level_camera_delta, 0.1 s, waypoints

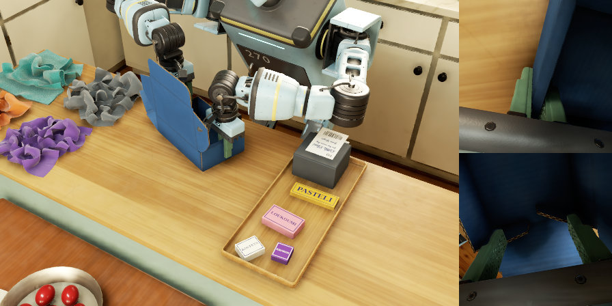R -163 909 1282, 5 99 -9, -79 -2 -62, 73. L -22 959 1126, 0 100 -1, -61 1 79, 9. Base. Camera 987, -1 65 76, 100 1 0

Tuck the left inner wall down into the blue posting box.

R502515502501499500502 L500516498500499500497 B500499500
